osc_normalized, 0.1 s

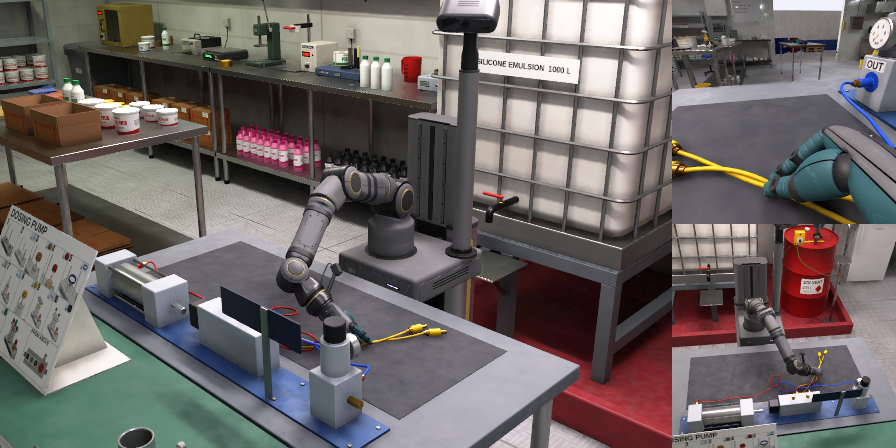R 492 314 893, -62 34 -71, 51 86 -3, 0, tips 15 35 106, 16 45 106, 5 36 56. Base. Camera 1543 1315 1696, -65 -68 -34, -72 70 -2

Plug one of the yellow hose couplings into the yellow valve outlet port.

[0.000, 0.000, 0.000, 0.000, 0.000, 0.000, 1.00, -0.002, -0.038, 0.012, -0.005, 0.035, 0.010, 0.000, 0.000, 0.012, 0.000, 0.000, 0.000]
